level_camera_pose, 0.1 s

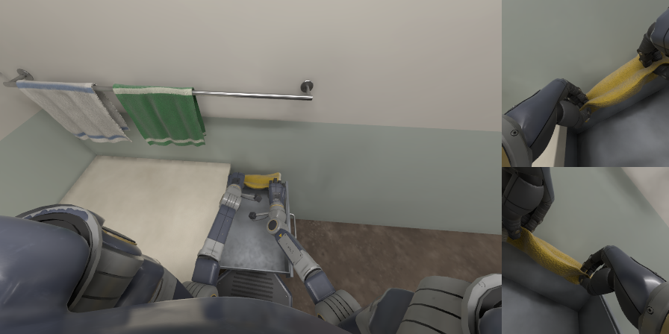R 105 738 407, 5 73 68, 5 -69 73, 4, tips 17 42 122, 21 61 126, 4 61 125, -13 56 122, -28 56 109. L -48 738 422, 2 95 31, -7 31 -95, 3, tips 17 -45 121, 20 -64 126, 3 -62 125, -13 -57 122, -28 -57 110. Base. Head 9 54. Camera 1526, 0 81 58, 100 0 0
R526684352505573568505431573004t500500500i500500500m500500500r500500500l500500500 L488684355502595531493531405003t500500500i500500500m500500500r500500500l500500500 B500500500 E500500

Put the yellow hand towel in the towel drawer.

R526687350505575566505434575000t502521490i499482493m501492496r500500499 L488687353502596527493527404000t502481491i500519493m501509496r500502499
